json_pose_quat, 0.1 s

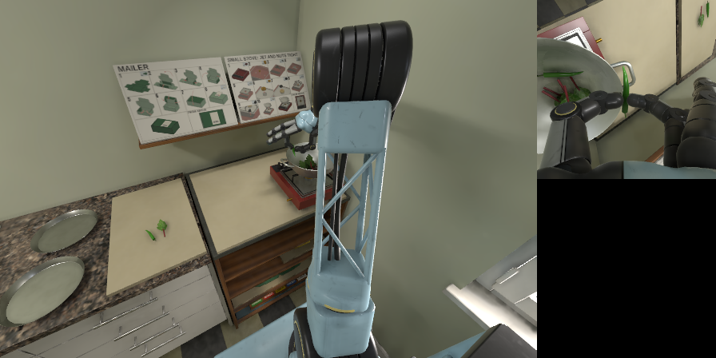R 645 -265 282, 21 39 -90, 38 81 44, 4, tips 0 -17 157, 30 113 167, 0 11 160, -30 113 166. Camera 17 165 725, 70 -35 -63, -45 -89 0
{"arm": {"position": [0.645, -0.265, 0.282], "rotation": [0.063, 0.217, 0.949, 0.220], "gripper": 0.004, "thumb": [0.000, -0.017, 0.157], "index": [0.030, 0.113, 0.167], "middle": [0.000, 0.011, 0.160], "ring": [-0.030, 0.113, 0.166]}}

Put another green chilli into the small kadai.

{"arm": {"position": [0.642, -0.330, 0.274], "rotation": [0.057, 0.236, 0.946, 0.216], "gripper": 0.000, "thumb": [0.000, -0.014, 0.156], "index": [0.030, 0.113, 0.166], "middle": [0.000, 0.006, 0.158], "ring": [-0.030, 0.114, 0.166]}}
